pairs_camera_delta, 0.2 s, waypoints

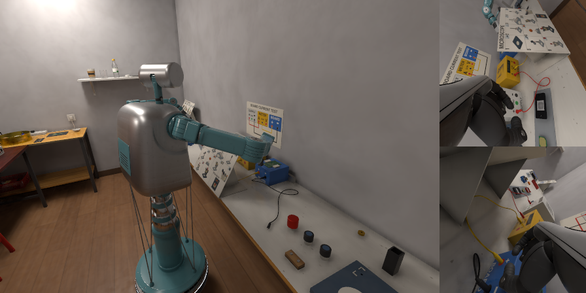R 232 110 1275, 23 87 43, -42 -31 85, 8, tips 17 30 106, 18 64 108, 6 43 74. L -242 -160 1678, 22 77 60, -83 -17 53, 9, tips 18 -30 106, 18 -64 108, 6 -44 74. Base. Camera 698, -4 -93 -36

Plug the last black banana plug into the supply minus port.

R: position x=+7 y=+11 z=-26 rotation rx=+0.9 ry=+9.0 rz=+3.6 grip=+1 thumb thumb_x=+0 thumb_y=+0 thumb_z=+0 index index_x=+0 index_y=-1 index_z=+0 middle middle_x=+0 middle_y=+0 middle_z=+1 | L: position x=+0 y=+0 z=+0 rotation rx=+0.1 ry=-0.5 rz=-0.1 grip=+1 thumb thumb_x=+0 thumb_y=+0 thumb_z=+1 index index_x=+0 index_y=+0 index_z=+0 middle middle_x=+0 middle_y=+0 middle_z=+0 | base forward=+0 left=+0 turn_left=+0.0
